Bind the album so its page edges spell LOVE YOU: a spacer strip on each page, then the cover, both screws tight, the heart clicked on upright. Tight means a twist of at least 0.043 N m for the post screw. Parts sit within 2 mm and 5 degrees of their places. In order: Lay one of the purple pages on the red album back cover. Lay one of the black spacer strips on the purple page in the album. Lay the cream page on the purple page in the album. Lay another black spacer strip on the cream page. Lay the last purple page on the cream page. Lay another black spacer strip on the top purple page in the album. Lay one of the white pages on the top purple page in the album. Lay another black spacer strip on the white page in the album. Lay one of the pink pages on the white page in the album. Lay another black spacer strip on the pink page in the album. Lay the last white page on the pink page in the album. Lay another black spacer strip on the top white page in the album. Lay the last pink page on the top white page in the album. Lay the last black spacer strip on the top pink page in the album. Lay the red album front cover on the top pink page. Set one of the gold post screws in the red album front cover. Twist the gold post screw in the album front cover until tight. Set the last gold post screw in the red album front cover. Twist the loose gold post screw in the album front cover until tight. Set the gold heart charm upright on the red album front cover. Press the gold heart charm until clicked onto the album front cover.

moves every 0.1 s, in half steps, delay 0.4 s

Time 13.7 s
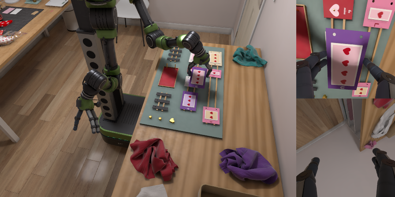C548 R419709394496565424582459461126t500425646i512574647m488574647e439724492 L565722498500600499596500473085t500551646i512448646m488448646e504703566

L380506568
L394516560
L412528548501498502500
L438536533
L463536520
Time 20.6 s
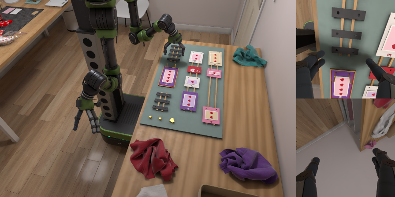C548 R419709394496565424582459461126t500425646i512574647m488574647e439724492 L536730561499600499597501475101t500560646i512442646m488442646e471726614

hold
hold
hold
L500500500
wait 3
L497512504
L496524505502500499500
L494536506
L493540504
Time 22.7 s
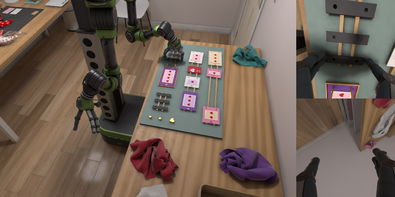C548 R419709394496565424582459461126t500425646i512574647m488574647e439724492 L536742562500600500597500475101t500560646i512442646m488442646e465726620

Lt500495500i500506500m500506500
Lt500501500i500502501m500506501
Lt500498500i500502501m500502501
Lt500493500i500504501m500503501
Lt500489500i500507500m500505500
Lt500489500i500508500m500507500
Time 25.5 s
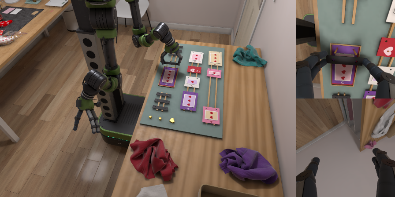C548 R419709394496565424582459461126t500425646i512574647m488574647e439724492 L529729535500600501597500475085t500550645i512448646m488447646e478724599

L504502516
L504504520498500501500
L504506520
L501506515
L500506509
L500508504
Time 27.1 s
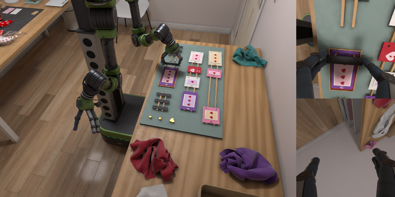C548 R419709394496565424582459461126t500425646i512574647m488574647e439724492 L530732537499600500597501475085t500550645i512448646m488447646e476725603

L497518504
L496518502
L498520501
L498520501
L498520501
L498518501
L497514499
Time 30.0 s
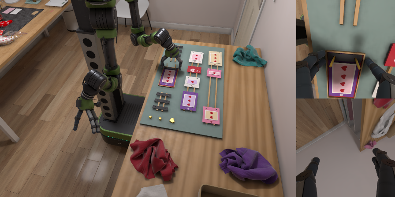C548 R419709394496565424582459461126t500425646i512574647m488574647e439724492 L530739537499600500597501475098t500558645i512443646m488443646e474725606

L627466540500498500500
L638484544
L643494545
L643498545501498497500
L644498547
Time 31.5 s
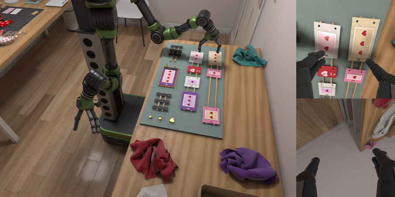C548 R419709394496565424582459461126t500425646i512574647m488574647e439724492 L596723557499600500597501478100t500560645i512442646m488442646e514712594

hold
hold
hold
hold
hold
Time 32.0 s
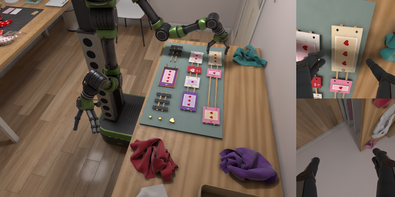C548 R419709394496565424582459461126t500425646i512574647m488574647e439724492 L610731561499600500598501478100t500560645i512442646m488442646e520708595

L496512502
L495526503501498497500
L493538504
L493542504
L495540503
L496534502
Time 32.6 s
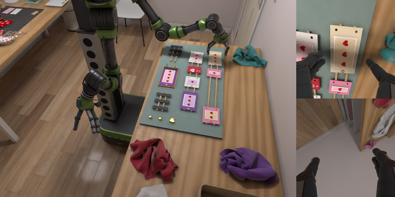C548 R419709394496565424582459461126t500425646i512574647m488574647e439724492 L610732561500600500598500478100t500560645i512442646m488442646e519708595

L498524501
L498516501
hold
L499504503
hold
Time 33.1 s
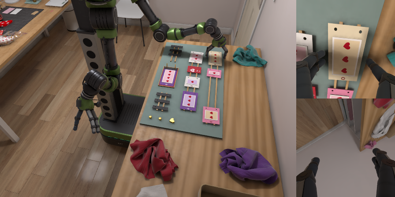C548 R419709394496565424582459461126t500425646i512574647m488574647e439724492 L609739561501600500598500479100t500560645i512442646m488442646e516711596

Lt500495500i500505500m500505500
Lt500489500i500506500m500506500
Lt500494500i500506500
Lt500495500i500506500m500507500
Li500502501m500502501
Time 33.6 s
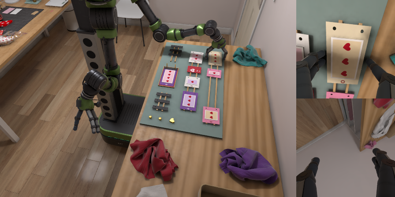C548 R419709394496565424582459461126t500425646i512574647m488574647e439724492 L609742561500600500598500479100t500560645i512442646m488442646e516711596

Lt500495500i500504501m500504501
Lt500491500i500507501m500506501
Lt500490500i500508500m500508500
hold
Lt500490500i500510500m500510500
hold
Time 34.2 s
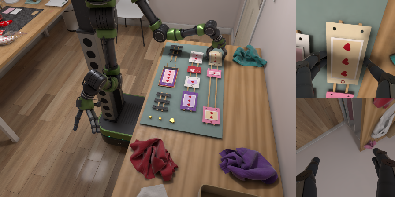C548 R419709394496565424582459461126t500425646i512574647m488574647e439724492 L609742561500600500598500479088t500552645i512447646m488447646e516711596

Lm500509501
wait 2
L498486501
L496468502
L493440499
L485416497
L464406483
L438408470500502500500
L409432454
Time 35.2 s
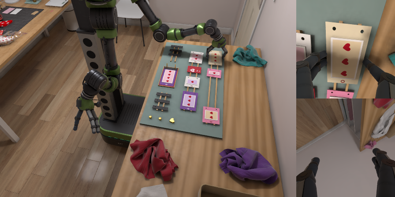C548 R419709394496565424582459461126t500425646i512574647m488574647e439724492 L609739561500600500598500479085t500550645i512448646m488448647e516711596

L388458445
L375482438
L373494437
L373498437
L374500436
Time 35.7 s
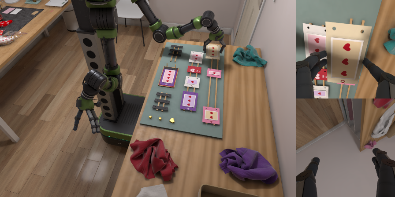C548 R419708394496565424582459461126t500425646i512574647m488574647e439724492 L599723555501600500598499479085t500550645i512448646m488448647e516710593

L374500436499502503500
L373500435
L373500437
L373500437
L373500437
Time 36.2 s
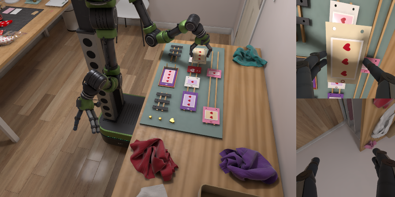C548 R419709394496565424582459461126t500425646i512574647m488574647e439724492 L574722542501600500598499478085t500550645i512448646m488448647e503716590

L373500437501502502500
L374502436
L381508440
L394520448
L414530458
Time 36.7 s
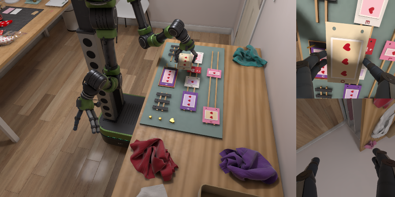C548 R419709394496565424582459461126t500425646i512574647m488574647e439724492 L549722529501600500597499478085t500550645i512448646m488448647e491719588

L442536472
L466536484
L484526495
hold
hold
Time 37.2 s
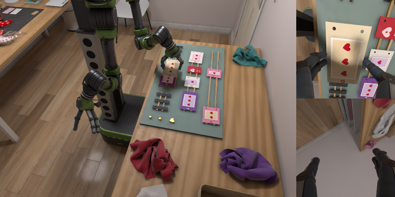C548 R419709394496565424582459461126t500425646i512574647m488574647e439724492 L528725518500600501597500477085t500550645i512448646m488448647e482720585

L499500503
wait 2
L501500511498502501500
L504500520
L505500527496502502500
L505502527
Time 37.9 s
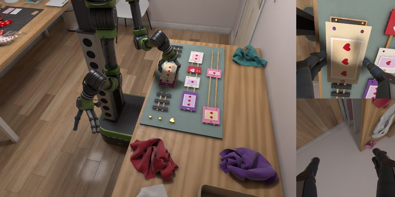C548 R419709394496565424582459461126t500425646i512574647m488574647e439724492 L525730516500600501597500477085t500550645i512448646m488448647e480721587

L503502519
L501504511
L501506506
L500508504
L499510503
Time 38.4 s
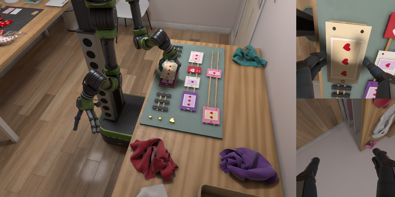C548 R419709394496565424582459461126t500425646i512574647m488574647e439724492 L526730519499600499597501476085t500550645i512448646m488448647e480722590

L499510503
L497508504
hold
hold
hold
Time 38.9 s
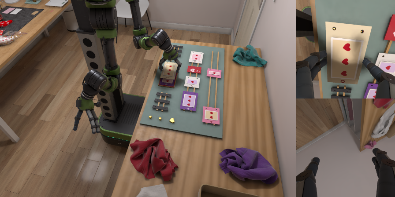C548 R419709394496565424582459461126t500425646i512574647m488574647e439724492 L526731520499600499597501476085t500550645i512448646m488448647e480722591

hold
L498506501
L498512501
L498518501
L498518501
L499518503497500499500
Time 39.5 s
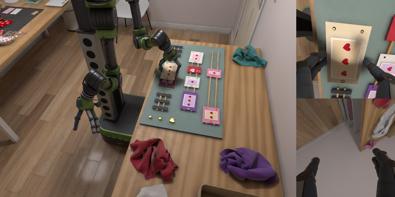C548 R419709394496565424582459461126t500425646i512574647m488574647e439724492 L526733521499600499597501476085t500550645i512448646m488448647e479722592

L499520503
L499520503
L499520503t500492500i500507500m500506500
L499514503t500497500i500502500m500502500
Lt500501500i500499500m500499500
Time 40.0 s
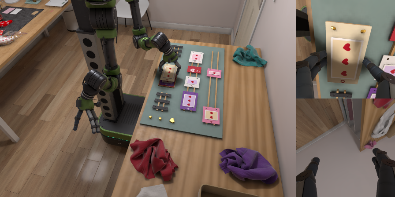C548 R419709394496565424582459461126t500425646i512574647m488574647e439724492 L526736520499600499597501476085t500550645i512448646m488448647e479723593

Lt500502500i500498500m500498500
Lt500503500i500497500m500497500
Lt500504500i500496500m500496500
Lt500506500i500496500m500496500
Li500498500m500499500
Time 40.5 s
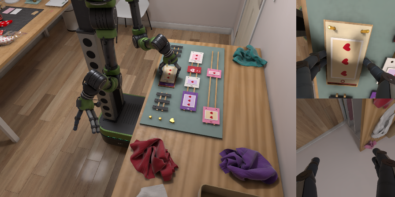C548 R419709394496565424582459461126t500425646i512574647m488574647e439724492 L526739520499600498597501476088t500552645i512447646m488446646e478723595

hold
hold
hold
hold
Li500501500
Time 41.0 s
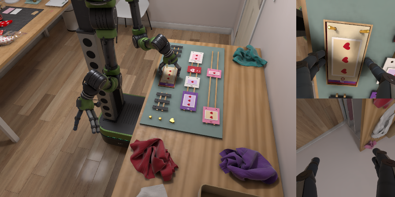C548 R419709394496565424582459461126t500425646i512574647m488574647e439724492 L526739520499600498597501476098t500558645i512442646m488443646e478723595

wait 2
L498478501t500501500i500499500m500499500
L500454504
L501426515
L507414535m500499500
L515424569502500499500
L525442600
L532468626
L533484637
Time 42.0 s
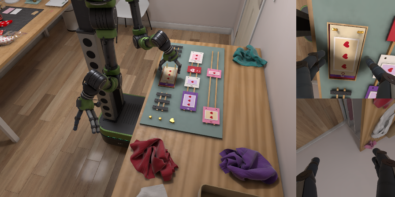C548 R419709394496565424582459461126t500425646i512574647m488574647e439724492 L526732521499600498597500476099t500559645i512442646m488442647e479723593

L535496640
L535500640502502499500
L534506638
L531512633
L527524617
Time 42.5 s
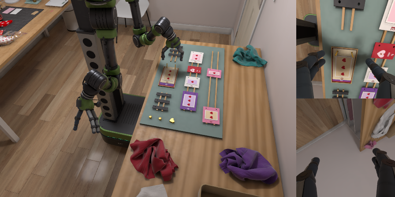C548 R419708394496565424582459461126t500425646i512574647m488574647e439724492 L532723542499600498597500476100t500559645i512442646m488442647e479724599

L523534597
L516540567502500499500
L510538540
L503528519
hold
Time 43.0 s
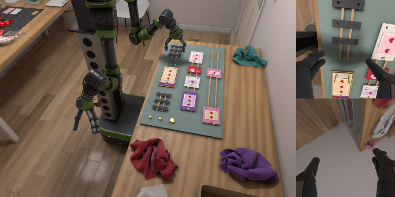C548 R419709394496565424582459461126t500425646i512574647m488574647e439724492 L539726568499600499597500475100t500559645i512442646m488442647e472726613

hold
hold
L499500503
hold
L497506504
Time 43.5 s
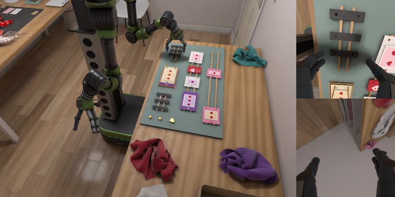C548 R419709394496565424582459461126t500425646i512574647m488574647e439724492 L540732574500600500597500475100t500559645i512442646m488442647e465726618

L495518503
L492532502501500497500
L491540500
L494540501
L496536500500498500500
L496530502
L498522501
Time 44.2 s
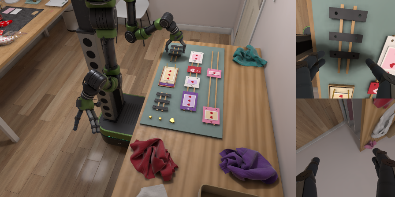C548 R419709394496565424582459461126t500425646i512574647m488574647e439724492 L540735575500600500597500475100t500559645i512442646m488442647e464726619

L499514503
hold
hold
hold
Lt500494500i500506500m500505500
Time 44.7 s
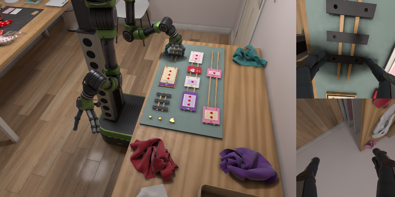C548 R419709394496565424582459461126t500425646i512574647m488574647e439724492 L539741574500600500597500476100t500559645i512442646m488442647e459726622

hold
Lt500494500i500506500m500506500
Lt500494500i500507500m500506500
Lm500506500
Lt500499501i500502501m500507501
Lt500496501i500504501m500503501
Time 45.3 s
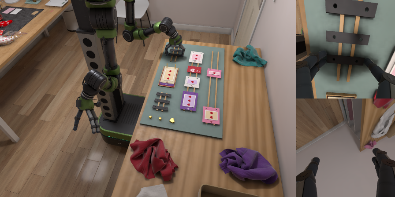C548 R419709394496565424582459461126t500425646i512574647m488574647e439724492 L539742575500600500597500476092t500554645i512446646m488444646e459725622

Lt500492500i500507501m500505501
Lt500488500i500509501m500507501
hold
Li500510501m500508501
Lt500491500
hold
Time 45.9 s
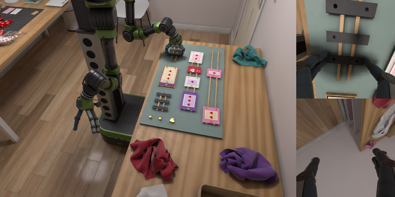C548 R419709394496565424582459461126t500425646i512574647m488574647e439724492 L539742575500600500597500476087t500551646i512448646m488447646e459725622

hold
L499486503
L498468501
L497440495
L495418482
L489412454
L480420425
L472444394
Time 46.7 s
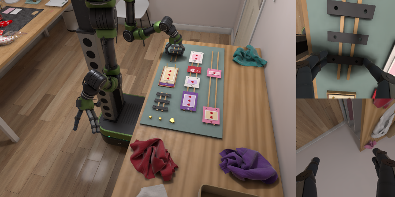C548 R419709394496565424582459461126t500425646i512574647m488574647e439724492 L539739575500600500597500476085t500550645i512448647m488448647e460726622

L467468377
L465486369
L464498371
L469508385
L473518403
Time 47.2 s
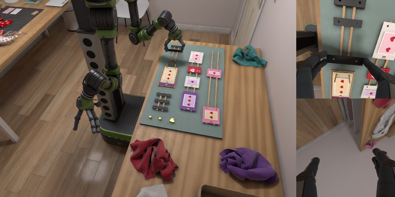C548 R419708394496565424582459461126t500425646i512574647m488574647e439724492 L536724562501600500597499476085t500550645i512448647m488448647e472726613

L481526431
L487530459
L494522481
hold
L497504499
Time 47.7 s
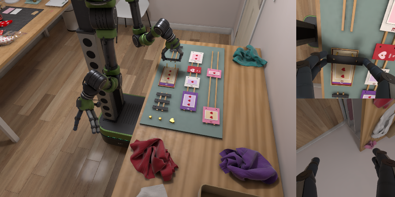C548 R419709394496565424582459461126t500425646i512574647m488574647e439724492 L530725538500600501597500476085t500550645i512448647m488448647e478724600

hold
hold
hold
L501500511
L502502517
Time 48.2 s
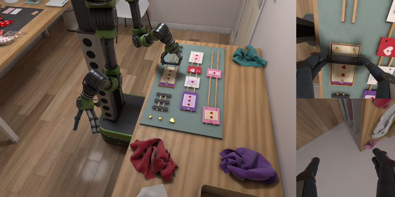C548 R419709394496565424582459461126t500425646i512574647m488574647e439724492 L529729534500600500597500476085t500550645i512448647m488448647e478724599

L503506523499498503500
L503508521
L502508517
L501508511
L501508506
L499508503
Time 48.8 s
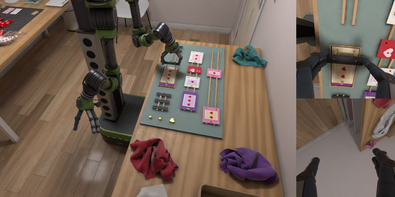C548 R419709394496565424582459461126t500425646i512574647m488574647e439724492 L530730536500600500597500476085t500550645i512448647m488448647e478724600

L499510503
L499510503
L497508504
hold
hold
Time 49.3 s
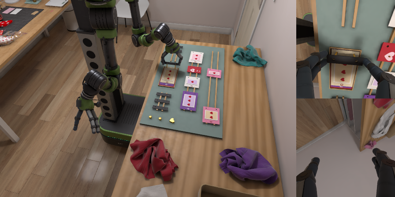C548 R419709394496565424582459461126t500425646i512574647m488574647e439724492 L530731537499600500597501477085t500550645i512448647m488448647e477725602

hold
L498506501
L498512501
L498518501
L499520503
L499520503
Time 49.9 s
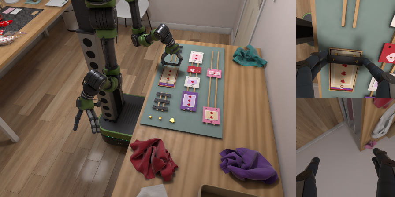C548 R419709394496565424582459461126t500425646i512574647m488574647e439724492 L530733537499600500597501477085t500550645i512448647m488448647e476725603

L499520503
L499520503
L499520503t500493500i500507500m500505500
Lt500498500i500502500m500502500
Lt500501500i500499500m500499500
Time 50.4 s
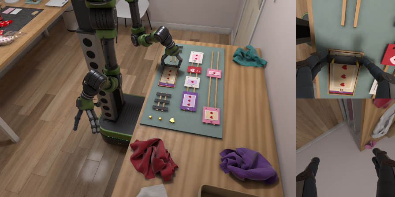C548 R419709394496565424582459461126t500425646i512574647m488574647e439724492 L530736537499600500597501477085t500550645i512448647m488448647e475725604

L498502501t500502500i500498500m500498500
Lt500503500i500497500m500496500
Lt500504500i500496500m500496500
Lt500506500i500496500
Lt500504500i500498500m500499500
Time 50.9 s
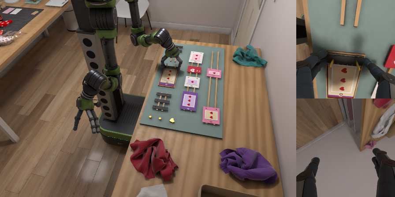C548 R419709394496565424582459461126t500425646i512574647m488574647e439724492 L530739537499600500597501477088t500552645i512447647m488447647e474725606

hold
L499498503
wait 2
L499478503t500502500i500499500m500498500
L500454500
L501426490m500499500
L506412474i500499500
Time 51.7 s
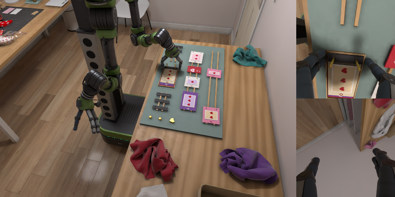C548 R419709394496565424582459461126t500425646i512574647m488574647e439724492 L530740537499600500597501477098t500558645i512443647m488443647e474725606

L517418443
L527436412
L534462386
L538480373
L539492367
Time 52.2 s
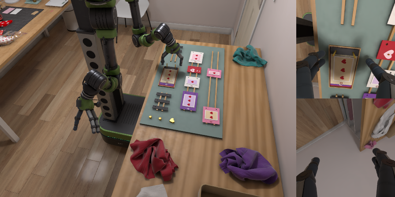C548 R419709394496565424582459461126t500425646i512574647m488574647e439724492 L531729535499600500597501477100t500560645i512442647m488442647e478724600

L539496367499502498500
L539496367
L539498367
L540498364
L540500364
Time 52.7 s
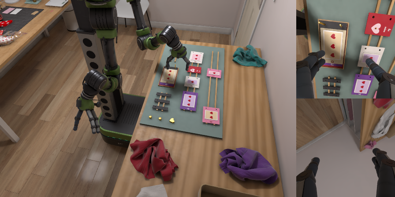C548 R419709394496565424582459461126t500425646i512574647m488574647e439724492 L538722511499600501597501477101t500560645i512442647m488442647e488717580

L540506369
L537514375
L530528392
L524538414
L517542443
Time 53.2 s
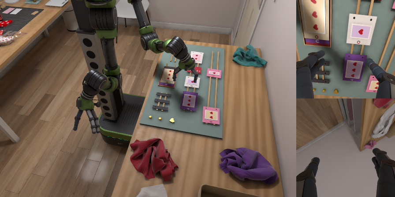C548 R419709394496565424582459461126t500425646i512574647m488574647e439724492 L546722484499600501597501476101t500560645i512442647m488442647e495704561

L510540467
L504528486
L501516497
hold
hold
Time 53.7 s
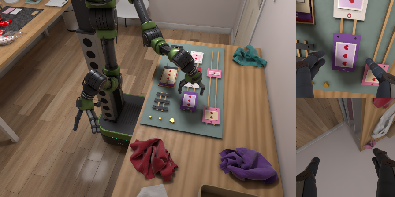C548 R419709394496565424582459461126t500425646i512574647m488574647e439724492 L552729465499600501597501476101t500560645i512442647m488442647e500688547

hold
hold
L495512503
L492524502499502498500
L489538501
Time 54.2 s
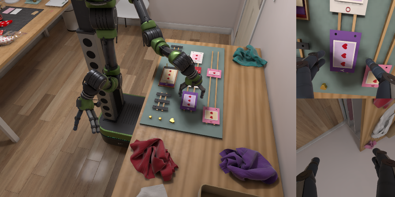C548 R419709394496565424582459461126t500425646i512574647m488574647e439724492 L552732464500600500597500476101t500560645i512442647m488442647e500687546

L489540501
L494538501
L496534502
L496526502
L497516504
L499508503
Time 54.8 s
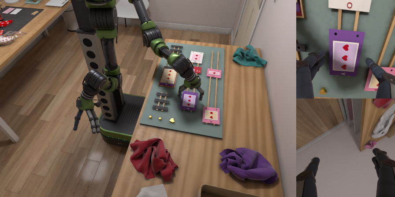C548 R419709394496565424582459461126t500425646i512574647m488574647e439724492 L551737464500600500597500475101t500560645i512442647m488442647e499688547

hold
L499502503t500496500i500504500m500504500
Lt500493500i500505500m500505500
Lt500496500i500503500m500503500
Lt500492501i500507501m500507501
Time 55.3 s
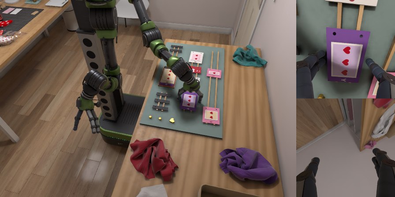C548 R419709394496565424582459461126t500425646i512574647m488574647e439724492 L551742464500600500597500475101t500560645i512442647m488442647e499689547

Lt500490501i500510501m500509501
hold
Lt500492500i500509500m500509500
hold
Lm500509500
